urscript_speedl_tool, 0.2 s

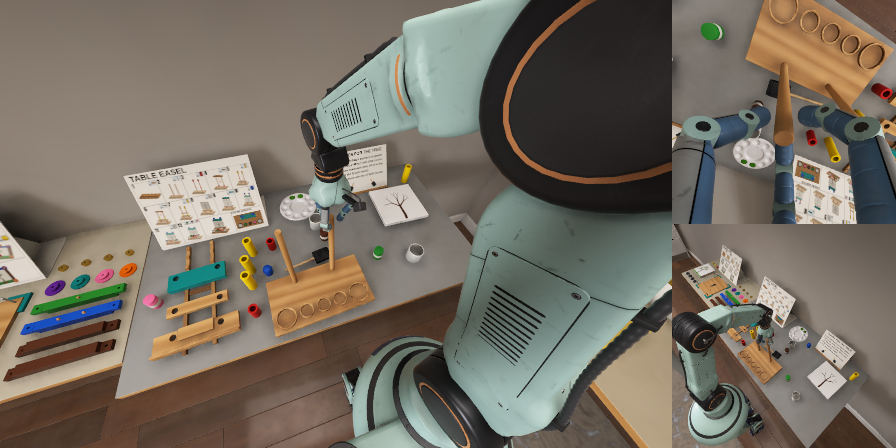R -13 461 370, 1 100 -1, -97 1 -26, 30, tips 0 -22 146, 20 12 146, -20 11 146. Base. Head -17 53. Camera 1562, 0 79 61, 100 0 0

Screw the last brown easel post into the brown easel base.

speedl(in_tool([0.000, 0.000, 0.000, 0.01, -0.01, -2.08]), a=5)
rq_move(202)
set_thumb([0.000, 0.000, 0.000])
set_index([0.000, 0.000, 0.000])
set_middle([0.000, 0.000, 0.000])
set_base([0.000, 0.000, 0.00])
set_head([0.00, 0.00])
